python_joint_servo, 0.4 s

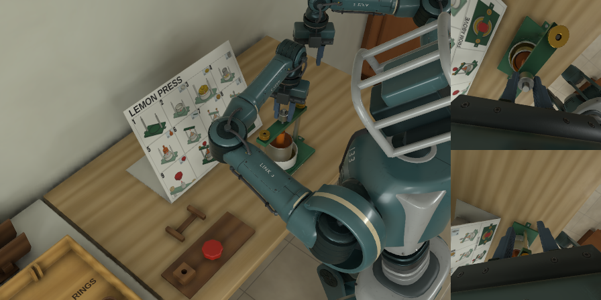R joints 129 52 -119 95 -67 91 87, 464 -296 1094, 0 0 -100, -76 -65 0, 42. L joints 96 -2 -81 82 -85 100 -163, 404 -94 1051, 0 0 -100, -93 -38 0, 27. Torso joints 394. Base. Camera -165 811 2033, 45 -52 -73, -75 -66 1
right.servo_j([2.252, 0.909, -2.084, 1.663, -1.168, 1.587, 1.511])
right.gripper.move(0.042)
left.servo_j([1.681, -0.037, -1.410, 1.425, -1.484, 1.741, -2.848])
left.gripper.move(0.027)
torso.move(0.394)
base.move(0.000, 0.000, 0.000)

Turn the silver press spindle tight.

left.servo_j([1.693, -0.033, -1.424, 1.429, -1.468, 1.730, -2.326])
left.gripper.move(0.042)
